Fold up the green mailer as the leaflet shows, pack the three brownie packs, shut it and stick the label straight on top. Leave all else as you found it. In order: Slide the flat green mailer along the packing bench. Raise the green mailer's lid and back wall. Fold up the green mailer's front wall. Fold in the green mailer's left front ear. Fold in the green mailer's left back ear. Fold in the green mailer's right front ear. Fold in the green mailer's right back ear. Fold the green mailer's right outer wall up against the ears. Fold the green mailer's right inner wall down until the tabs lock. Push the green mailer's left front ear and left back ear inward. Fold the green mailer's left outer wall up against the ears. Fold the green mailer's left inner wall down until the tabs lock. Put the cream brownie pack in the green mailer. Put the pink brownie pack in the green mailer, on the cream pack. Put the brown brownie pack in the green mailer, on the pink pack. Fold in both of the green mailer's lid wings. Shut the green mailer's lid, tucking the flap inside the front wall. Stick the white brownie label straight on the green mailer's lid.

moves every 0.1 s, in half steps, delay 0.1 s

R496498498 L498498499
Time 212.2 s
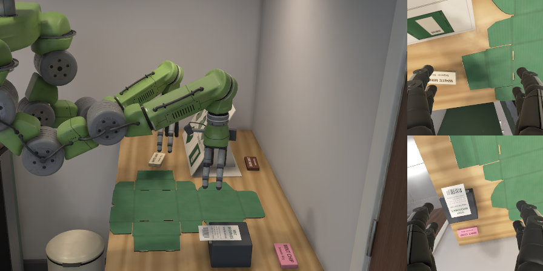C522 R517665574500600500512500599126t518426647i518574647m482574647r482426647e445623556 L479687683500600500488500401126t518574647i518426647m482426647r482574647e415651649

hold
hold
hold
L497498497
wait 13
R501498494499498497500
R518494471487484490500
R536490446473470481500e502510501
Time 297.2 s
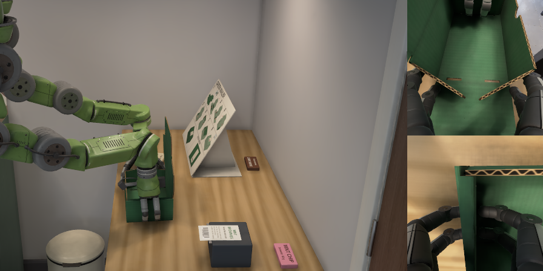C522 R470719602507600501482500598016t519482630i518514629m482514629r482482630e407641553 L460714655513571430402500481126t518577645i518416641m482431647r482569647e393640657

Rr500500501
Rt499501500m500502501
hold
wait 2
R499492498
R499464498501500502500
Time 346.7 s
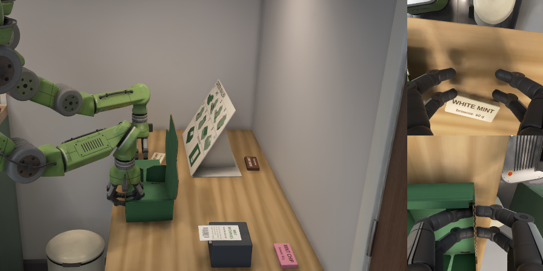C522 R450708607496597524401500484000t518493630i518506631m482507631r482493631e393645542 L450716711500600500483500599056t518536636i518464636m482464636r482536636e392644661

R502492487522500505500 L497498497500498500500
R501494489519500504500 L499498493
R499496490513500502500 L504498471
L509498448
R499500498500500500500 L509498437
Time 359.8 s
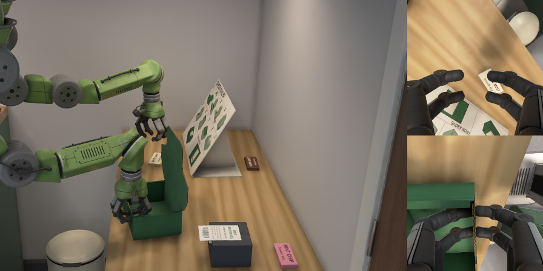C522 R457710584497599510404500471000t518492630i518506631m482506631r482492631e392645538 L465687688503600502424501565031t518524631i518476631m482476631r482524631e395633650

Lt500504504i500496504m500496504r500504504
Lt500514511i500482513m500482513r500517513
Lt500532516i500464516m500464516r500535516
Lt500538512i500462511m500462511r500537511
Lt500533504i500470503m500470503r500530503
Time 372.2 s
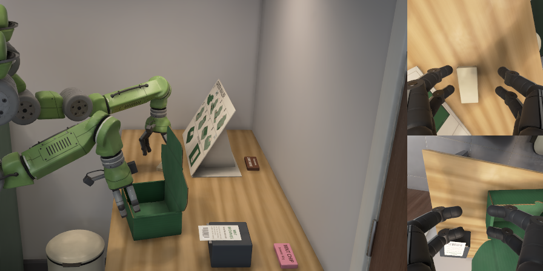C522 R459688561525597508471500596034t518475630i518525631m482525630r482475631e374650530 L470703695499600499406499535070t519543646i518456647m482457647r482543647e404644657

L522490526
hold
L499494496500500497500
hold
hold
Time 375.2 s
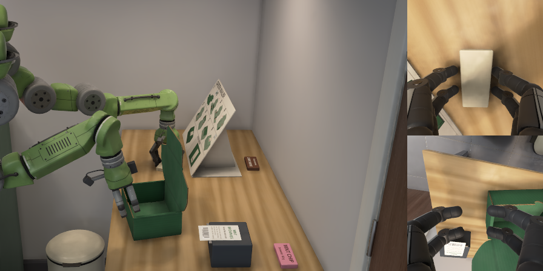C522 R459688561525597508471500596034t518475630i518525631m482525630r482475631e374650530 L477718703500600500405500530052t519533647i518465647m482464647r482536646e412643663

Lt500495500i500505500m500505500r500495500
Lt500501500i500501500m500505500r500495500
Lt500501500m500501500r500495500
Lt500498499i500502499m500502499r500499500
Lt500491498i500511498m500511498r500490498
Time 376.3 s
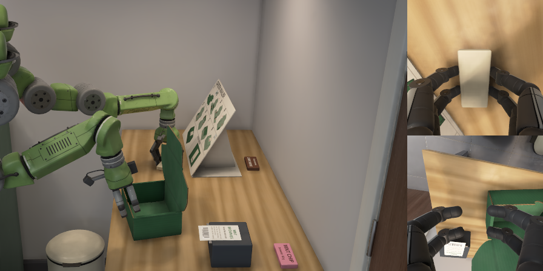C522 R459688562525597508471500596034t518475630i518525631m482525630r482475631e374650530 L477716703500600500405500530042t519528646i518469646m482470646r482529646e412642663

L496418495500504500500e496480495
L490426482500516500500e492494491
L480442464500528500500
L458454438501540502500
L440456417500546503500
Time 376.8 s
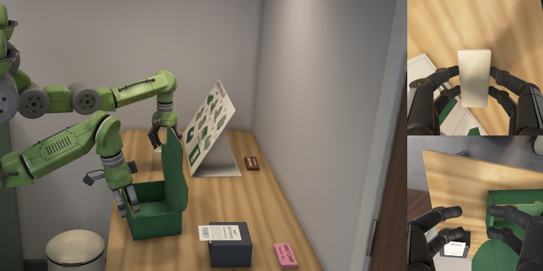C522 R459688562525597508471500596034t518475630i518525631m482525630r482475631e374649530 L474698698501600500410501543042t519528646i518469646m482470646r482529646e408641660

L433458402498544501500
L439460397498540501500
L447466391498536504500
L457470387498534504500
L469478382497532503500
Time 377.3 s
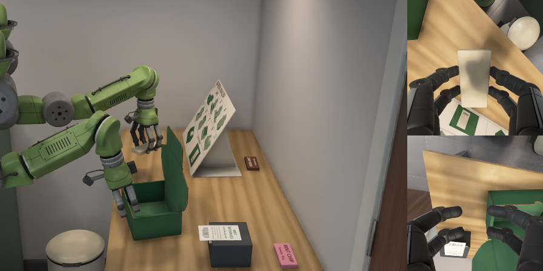C522 R459688561525597508471500596034t518475630i518525631m482525630r482475631e374650530 L459688671501600501432500573042t519528646i518469646m482470646r482529646e391646644

L479484379497530503500
L492492376497528503500
L502500375497526503500
L513508376498524501500
L522514377498522501500e518506466
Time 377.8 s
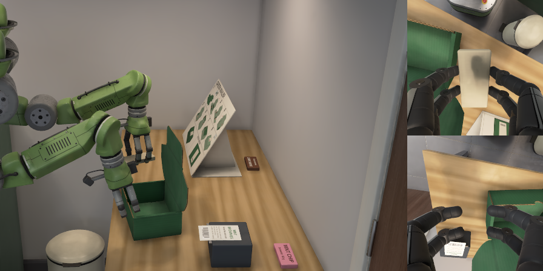C522 R459688561525597508471500596034t518475630i518525631m482525630r482475631e374650530 L456686640501600500453500588042t519528646i518469646m482470646r482529646e382645632

Re501502502 L530520380498520501500e530510467
Re500498500 L535524384498520501500e538510465
L542526386497518500500
L543528393497516500500
L527516433499510498500
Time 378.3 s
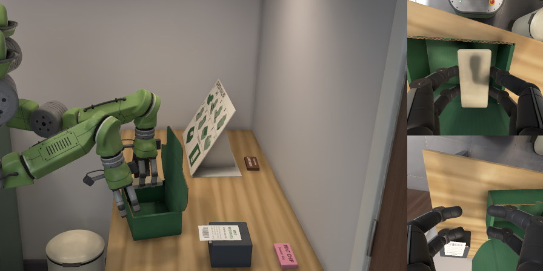C522 R459688561525597508471500596034t518475630i518525631m482525630r482475631e374650530 L466692609499600501469499595042t519528646i518469646m482470646r482529646e391647622

L509504474
hold
hold
hold
L498498501499500498500
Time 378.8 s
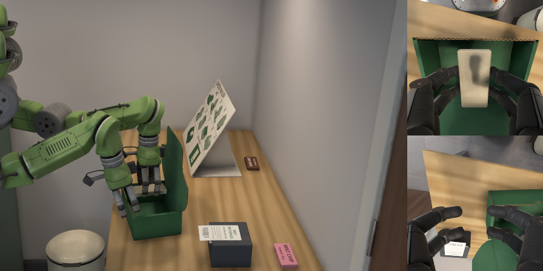C522 R459688561525597508471500596034t518475630i518525631m482525630r482475631e374650530 L468694603500600500472500596042t519528646i518469646m482470646r482529646e395647619

L504524502
L510570502
L514594504
L510588505
L507566505
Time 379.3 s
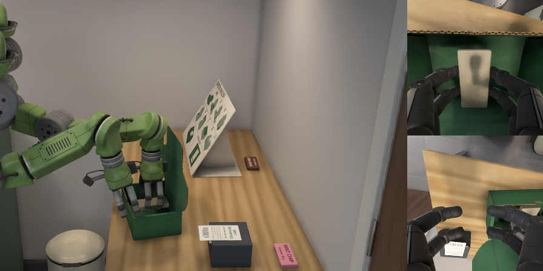C522 R459688561525597508471500596034t518475630i518525631m482525630r482475631e374650530 L470706603499600500472500596042t519528646i518469646m482470646r482529646e396652619

L501548502
L500530500
hold
L498502501
hold
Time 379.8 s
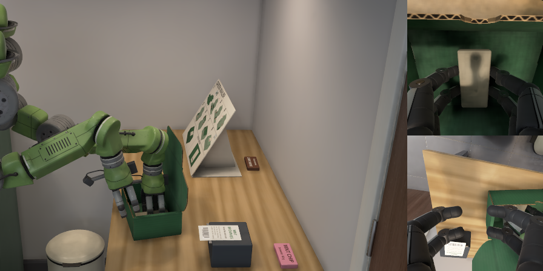C522 R459688561525597508471500596034t518475630i518525631m482525630r482475631e374650530 L471717604500600500472500596042t519528646i518469646m482470646r482529646e396657619

hold
hold
hold
L495500504
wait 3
Lt500491498i500513497m500512497r500488497
Lt500501500i500501500m500501500r500499500
Li500499500m500499500r500501500
Lt500501500i500499500m500499500r500501500
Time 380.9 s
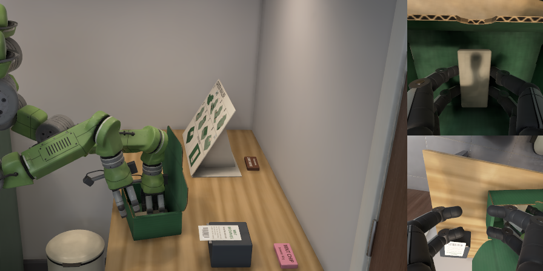C522 R459688561525597508471500596034t518475630i518525631m482525630r482475631e374650530 L471717604500600500472500596045t519529647i518468647m482469647r482530646e395657619

Lt500501500i500498500m500498500r500502500
Lt500502500i500497500m500498500r500502500
Lt500510500i500491500m500491500r500509500
Lt500511500i500488500m500487500r500513500
Lt500508500i500488500m500487500r500513500
Li500491500m500491500r500510500
hold
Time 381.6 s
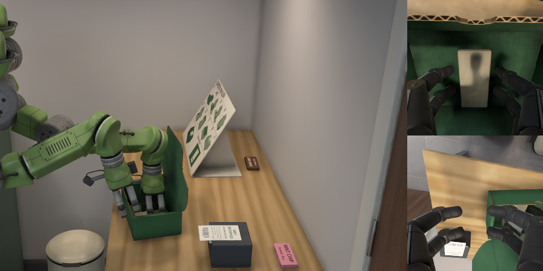C522 R459688561525597508471500596034t518475630i518525631m482525630r482475631e374650530 L471717604500600500472500596067t519541647i518457647m482457647r482541646e395657619

hold
Li500499500m500499500r500501500
Li500501500m500501500
L497486500r500499500
L497464500i500502500m500502500r500498500
L494434500i500505500m500505500r500496500
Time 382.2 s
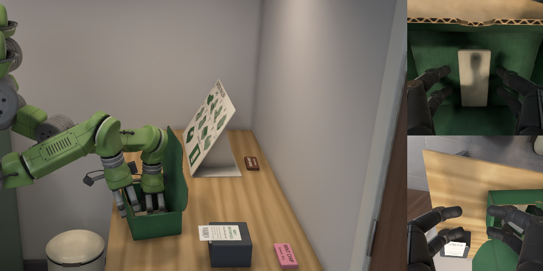C522 R459688561525597508471500596034t518475630i518525631m482525630r482475631e374650530 L471717604500600500472500596072t519541647i518453647m482454647r482546646e395657619

L487410498i500505500r500496500
L483400504502496499500i500504500
L480400517502488496500
L478420548505472490500e472478516
L476452586508452485500e457502526
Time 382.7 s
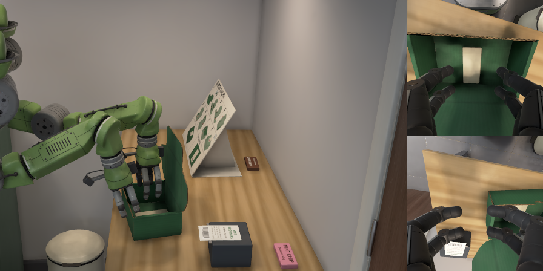C522 R459688561525597508471500596034t518475630i518525631m482525630r482475631e374650530 L468692607504600501466501594067t519541647i518458647m482458647r482542646e392648620

L469474612511442482500e446514530
L466478621514440483500e447514527
L463476620517442483500e453510522
L460472617517446486500e459508519
Re500500500 L459470616518450487500e470510517
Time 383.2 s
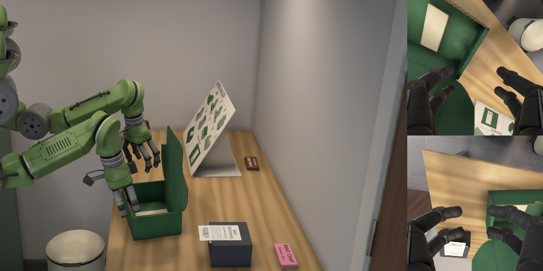C522 R459688561525597508471500596034t518475630i518525631m482525630r482475631e374650530 L460685636515597517425501566067t519541647i518458647m482458647r482542646e379650626

Re500498500 L459468616518452490500e482514516
L458466617519452492500e490508513
L459466616519454494500e496500514
L459464613519456497500e503494516
L461460615519458497500e510492518
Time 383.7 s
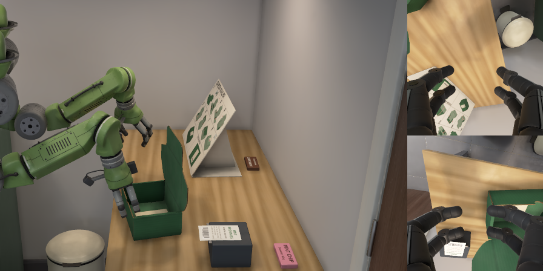C522 R459688561525597508471500596034t518475630i518525631m482525630r482475631e374650530 L450676667511592537404500529067t519541647i518458647m482458647r482542646e374652631

L461458615519458497500e517492523
L462456613519460497500e523490527
L464456615518460500500e530488532
L465456613517462501500e535482538
L468454614518462503500e539478543
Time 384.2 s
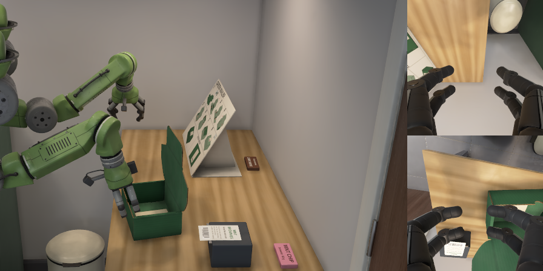C522 R459688561525597508471500596034t518475630i518525631m482525630r482475631e374650530 L440666697496586552400500493067t519541647i518458647m482458647r482542646e379649638

L469450615518464503500
L471450614517464504500
L472450613517464504500
L475448613517466504500
L478446613515466506500
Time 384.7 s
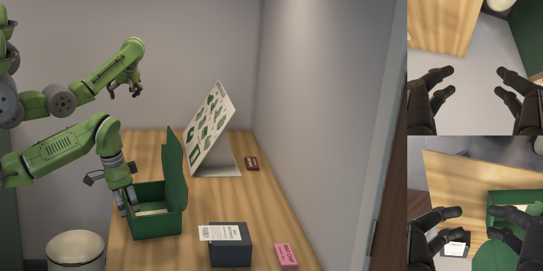C522 R459688561525597508471500596034t518475630i518525631m482525630r482475631e374649530 L432653728474578558408499460067t519541647i518458647m482458647r482542646e390641652

L479444612514466507500
L481444613514468507500
L484454589512476505500
L491474545
L496490508506498500500
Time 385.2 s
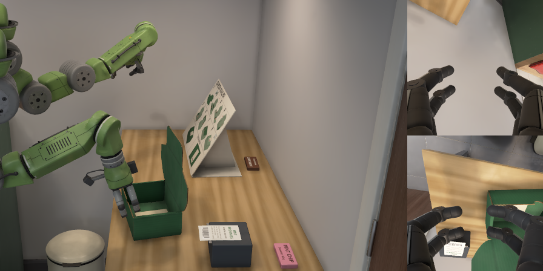C522 R459688562525597508471500596034t518475630i518525631m482525630r482475631e374649530 L427641754454570555422499437067t519541647i518458647m482458647r482542646e402625671

hold
hold
L464498467
L435500442
L447498453
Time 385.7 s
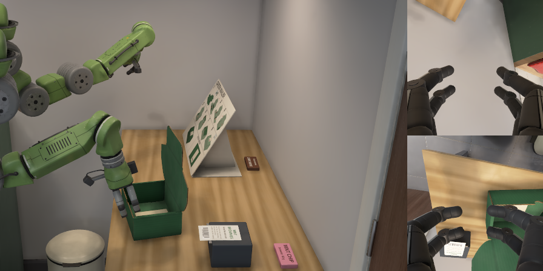C522 R459688562524597508471500596034t518475630i518525631m482525630r482475631e374649530 L423641750455569556422500437067t519541647i518458647m482458647r482542646e400627669

L478496480
hold
hold
hold
hold
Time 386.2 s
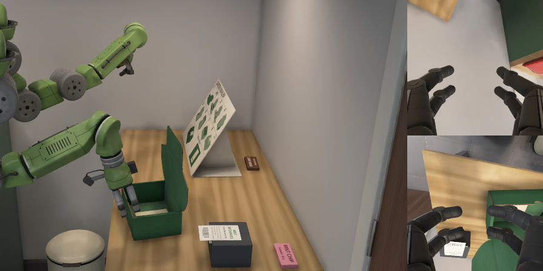C522 R459688562525597508471500596034t518475630i518525631m482525630r482475631e374649530 L418641747454569556422500437067t519541647i518458647m482458647r482542646e395631665

L496496495
L495496494
hold
hold
hold
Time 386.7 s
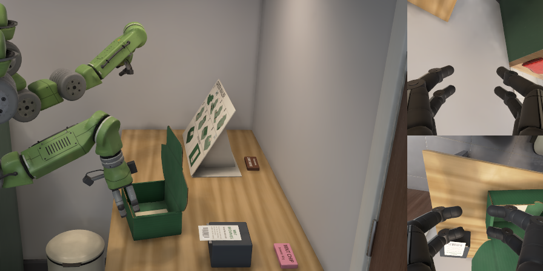C522 R459688561525597508471500596034t518475630i518525631m482525630r482475631e374649530 L418640746455569556422500437067t519541647i518459647m482458647r482542646e395631665

Rt500498502i500502502m500502502r500498501
Rt500489510i500512511m500512511r500488510
Rt500475516i500530516m500530516r500470516 L497498497
Rt500460513i500537513m500537513r500463513
Ri500531505m500530505r500470505
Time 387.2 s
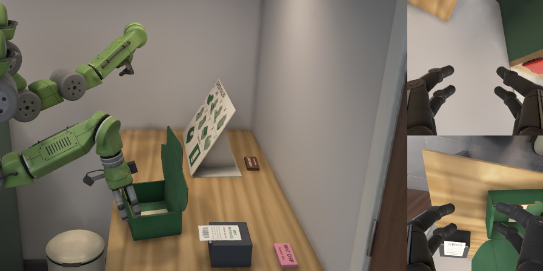C522 R459688561525597508471500596075t518455645i518546645m482547645r482453645e374649530 L418640746454569556422500437067t519541647i518458647m482458647r482542646e395631665

Rt500480500i500521500m500520500r500480500
Rt500491499i500510499m500510499
hold
hold
B502500496
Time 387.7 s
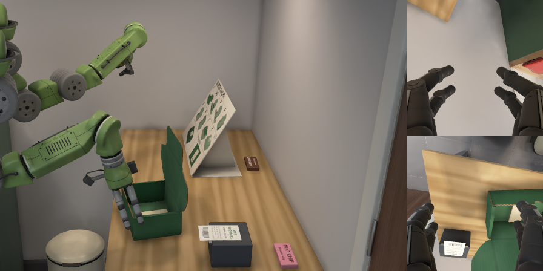C522 R459688561525597508471500596126t518426647i518574647m482574647r482426647e374649530 L418640746454569556422500437067t519541647i518458647m482458647r482542646e395631665

B509499483
B518497465
B526494449
B531493439
B534493434
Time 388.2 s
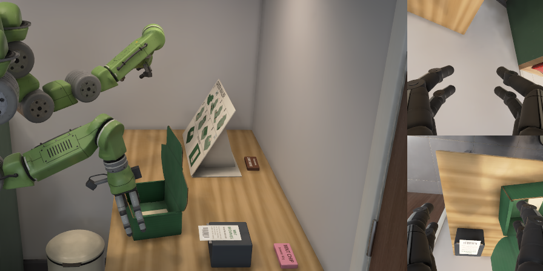C522 R464688550526597505482500598126t518426647i518574647m482574647r482426647e377649529 L444640738461569561416500446067t519541647i518458647m482458647r482542646e410631661

B533493436
B528494445
B520496459
B511498477
B505502488
